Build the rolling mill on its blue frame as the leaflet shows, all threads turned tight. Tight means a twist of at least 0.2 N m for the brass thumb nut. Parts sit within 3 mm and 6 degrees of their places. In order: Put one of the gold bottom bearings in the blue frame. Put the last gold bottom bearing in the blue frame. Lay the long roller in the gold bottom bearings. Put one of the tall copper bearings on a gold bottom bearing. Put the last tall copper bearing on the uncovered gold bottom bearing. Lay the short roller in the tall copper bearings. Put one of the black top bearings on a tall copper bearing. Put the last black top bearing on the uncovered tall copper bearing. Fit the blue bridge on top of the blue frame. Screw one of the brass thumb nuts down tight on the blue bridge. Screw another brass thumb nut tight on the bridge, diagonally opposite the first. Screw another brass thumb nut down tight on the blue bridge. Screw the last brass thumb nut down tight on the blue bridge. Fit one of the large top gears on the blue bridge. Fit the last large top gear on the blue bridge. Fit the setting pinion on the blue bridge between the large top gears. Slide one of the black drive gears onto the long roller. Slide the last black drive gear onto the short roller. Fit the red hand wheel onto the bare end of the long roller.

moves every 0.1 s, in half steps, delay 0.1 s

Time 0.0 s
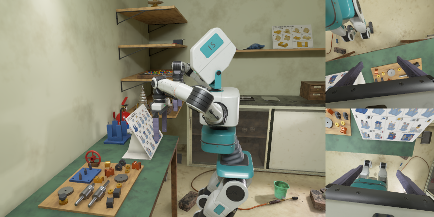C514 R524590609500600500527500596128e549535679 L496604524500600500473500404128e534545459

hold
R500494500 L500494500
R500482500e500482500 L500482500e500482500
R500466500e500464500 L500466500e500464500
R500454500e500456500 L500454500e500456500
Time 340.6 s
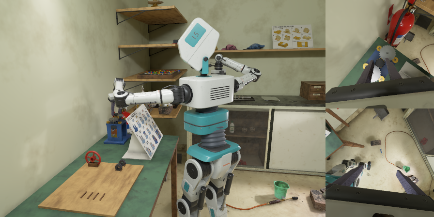C514 R612583717500600500581500558128e675549692 L410613669479593531582500557044e441567577

L500494500
L500474500498500500500
L498460488496494498500
L496462460494480496500
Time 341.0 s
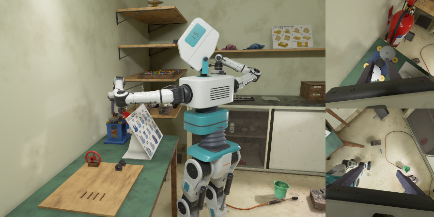C514 R612583717500600500581500558128e675549692 L410608668479593529581500558044e441565578

L495474424490464492503
L493488392486450488500
L495500374486440486500
L501514368488436482500
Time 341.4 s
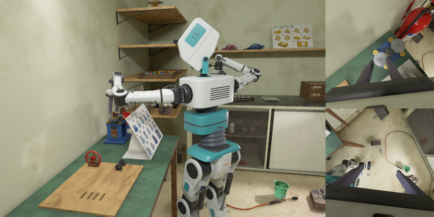C514 R612583717500600500581500558128e675549692 L409605646479597514556500583047e441563568

L505524368488436480500
L507528372490438478500
L509530374494436478503
L511530376496436478500
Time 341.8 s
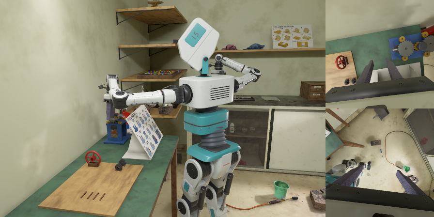C514 R612583717500600500581500558128e675549692 L410611618491600500510500600050e444563551

L515532378500436478500
L521536382504436478500
L529540386506436478500
L537544392508436478500
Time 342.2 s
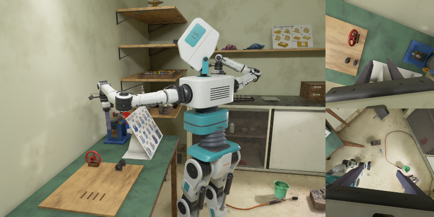C514 R612583717500600500581500558128e675549692 L415619592508600503461500592050e454560530

L543548398510436480503e573474411
L547552402512436482500e583474417
L551554408516436484504e589476425
L555554410518438486500e599478431
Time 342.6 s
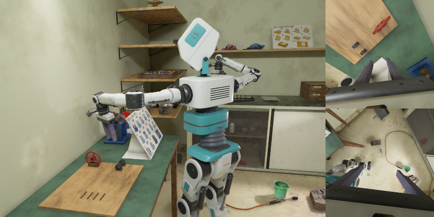C514 R612583717500600500581500558128e675549692 L424629572516597517426501567054e467556515

L555554416518440488500e600486441
L551552418518442492500e602492451
L541548434516452494500e584502465
L526542468508472496500e540510484
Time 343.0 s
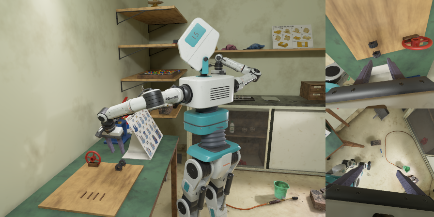C514 R612583717500600500581500558128e675549692 L435641554511592537404500527054e490552501

L510536496502488498500
L502524504
L500512504
hold
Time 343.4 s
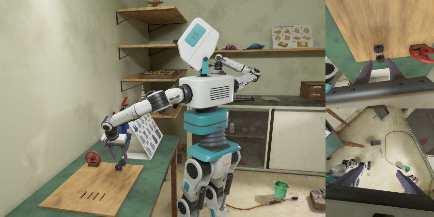C514 R612583717500600500581500558128e675549692 L437648553508591541402501518054e494554499

hold
hold
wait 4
L500512506502502502500
L500526512502504502500
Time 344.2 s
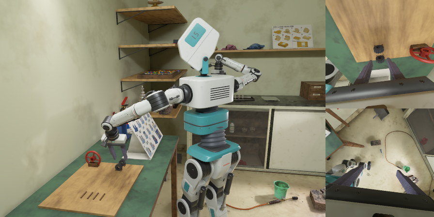C514 R612583717500600500581500558128e675549692 L437648553508591541402501519054e494554499

L500538518502504502500
L504544520
L504538518e482518506
L502526512
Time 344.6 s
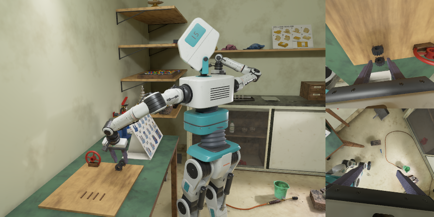C514 R612583717500600500581500558128e675549692 L438656557509591541402500521054e490557501

L502512506500500500500
hold
L500500500
L500500500500500500460
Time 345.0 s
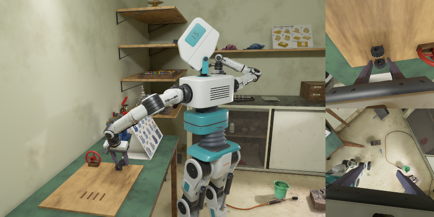C514 R612583717500600500581500558128e675549692 L438659558509591542402500521054e489558501

L500500500500500500460
L500500500500500500460
hold
L500500500500500500464
hold
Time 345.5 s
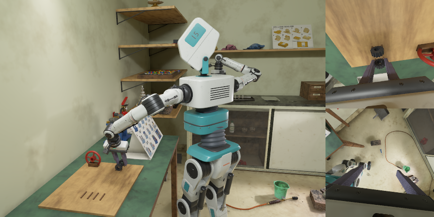C514 R612583717500600500581500558128e675549692 L438659558508591542402500521035e489558501

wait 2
L500480500
L496460502
L476458520
L450464542502500498500e462506516
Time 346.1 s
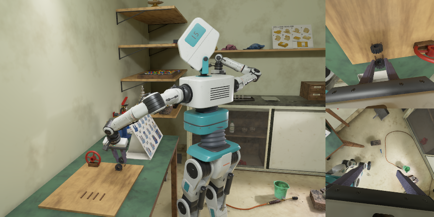C514 R613583717500600500581500558128e675549692 L437653559508591541402499521035e490556501

L427470561e434516531
L413472571502498500500e424514541
L411474573502498500500e422516549
L413474575504498500500
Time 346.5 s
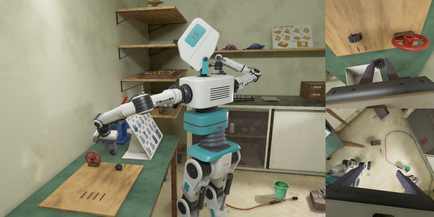C514 R612583717500600500581500558128e675549692 L421647572509590543402500520035e477559507

L417480581
L425488587
L439494595
L457500600500498502500
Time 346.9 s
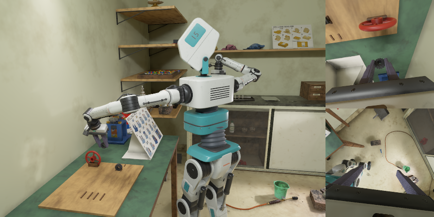C514 R612583717500600500581500558128e675549692 L402643594510589544402501520035e457562526

L485504606498498502500
L507506610498498502500
L517508614498498502500
L521510612
